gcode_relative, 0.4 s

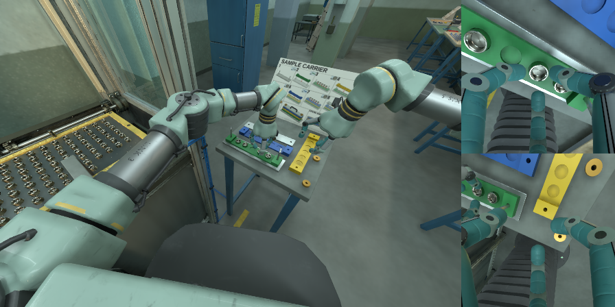R 531 -222 159, 20 18 -96, -60 -76 -27, 48, tips 0 -47 147, 21 12 147, -21 12 147. L 592 -55 53, 0 0 -100, 53 -85 0, 32, tips 0 23 146, 21 -12 147, -21 -12 147. Base. Head 8 47. Camera 107 9 531, 67 10 -74, 14 -99 0

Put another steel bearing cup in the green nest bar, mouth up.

T1 G91 G1 X0.0 Y0.0 Z0.0 A0.0 B0.0 C0.0 S48.1
T2 G91 G1 X-47.2 Y35.3 Z65.7 A0.0 B-0.2 C6.6 S32.1
T2 M100 (thumb) 0.0 1.5 1.0
T2 M100 (index) -1.6 0.5 -0.2
